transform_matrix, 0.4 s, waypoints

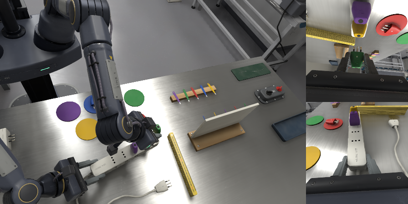R 658 93 875, -3 85 -53, 100 4 0, 44. L 650 301 968, -3 69 -72, -100 -3 0, 35. Camera 849 43 1589, -40 41 -82, 49 85 19
right matrix: -0.025 0.999 -0.034 0.658 0.528 0.042 0.848 0.093 0.849 0.003 -0.529 0.875; gripper: 0.044
left matrix: 0.020 -0.999 -0.025 0.650 -0.724 -0.032 0.689 0.301 -0.689 0.004 -0.724 0.968; gripper: 0.035

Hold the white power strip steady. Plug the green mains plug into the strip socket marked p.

right matrix: -0.028 0.999 -0.036 0.658 0.527 0.046 0.848 0.093 0.849 0.005 -0.528 0.875; gripper: 0.034
left matrix: 0.027 -0.999 -0.028 0.650 -0.726 -0.038 0.687 0.300 -0.687 0.002 -0.726 0.929; gripper: 0.025
